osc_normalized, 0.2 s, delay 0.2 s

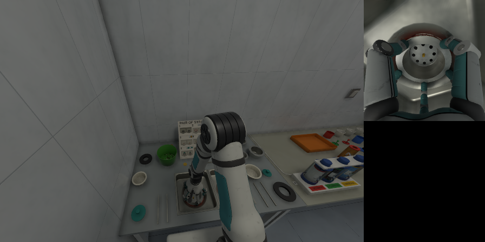R 406 48 794, 0 0 -100, 99 14 0, 111, tips 0 -63 147, 60 -21 147, 38 50 147, -38 51 147, -62 -22 147. Base. Camera 30 176 1648, 81 -10 -57, -13 -99 0

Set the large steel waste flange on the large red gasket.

[-0.002, 0.000, 0.005, 0.000, 0.000, 0.000, -0.21, 0.000, -0.023, 0.001, 0.037, -0.013, 0.002, 0.019, 0.031, 0.002, -0.024, 0.033, 0.001, -0.037, -0.011, 0.001, 0.000, 0.000, 0.000]
